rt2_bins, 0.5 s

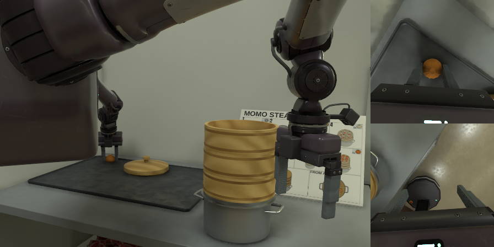R 473 -176 182, 0 0 -100, 0 -100 0, 110. L 306 836 24, 8 27 -96, 96 -27 0, 41. Base. Camera 61 -628 400, 37 92 -15, 93 -38 1

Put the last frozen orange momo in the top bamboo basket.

0 128 128 128 128 128 128 0 136 100 174 128 129 128 182 128 128 128
